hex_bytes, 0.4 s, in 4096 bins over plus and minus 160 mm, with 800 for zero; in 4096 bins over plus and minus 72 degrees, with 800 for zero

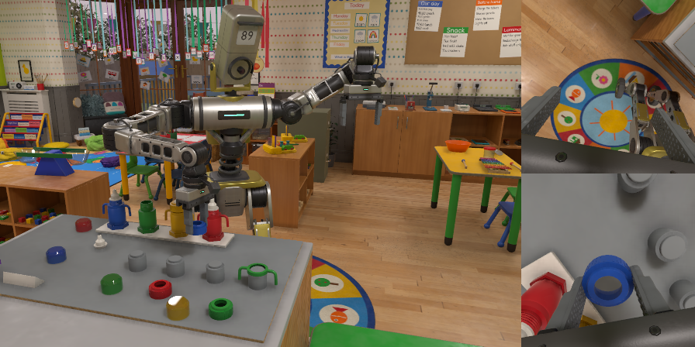R -181 461 1087, 0 100 -1, -52 -1 -86, 53. L 329 201 1356, 0 100 0, -98 0 -21, 110. Base. Camera 571, 0 27 96, 100 0 0

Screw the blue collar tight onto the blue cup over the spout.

3AD7876FC806805478903800800800800800800000800800800
